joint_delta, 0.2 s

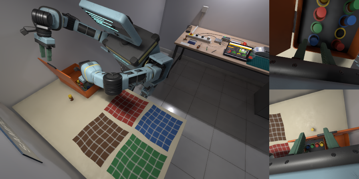R joints 149 40 -89 90 100 -94 38, 564 -210 389, 36 8 -93, 23 -97 1, 50. L joints 129 -1 -102 96 -85 65 20, 406 -131 109, 5 -21 -98, -97 -23 0, 37. Torso joints 390. Base. Camera 638 592 831, -49 -45 -74, -72 69 6

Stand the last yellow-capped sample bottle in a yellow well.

R500498500499500500501500 L512559518565496488497506 B500500500
